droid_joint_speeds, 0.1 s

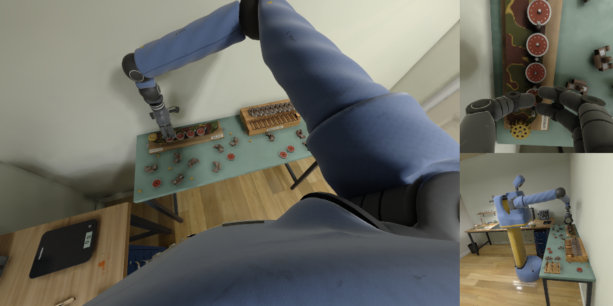R joints 97 5 -111 90 -70 7 -5, 736 137 887, -1 0 -100, -100 0 1, 1, tips 0 -13 158, 15 12 160, -15 10 159. Torso joints 729. Base. Head -16 57. Camera 126 -21 1531, 52 -15 -84, -27 -96 0

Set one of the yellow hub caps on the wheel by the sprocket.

[0.02, -0.12, -0.07, -0.14, 0.07, 0.07, -0.01, 1.00, 0.000, 0.000, 0.000, 0.000, 0.000, 0.000, 0.000, 0.000, 0.000, -0.004, 0.000, 0.000, 0.00, 0.00, 0.00]
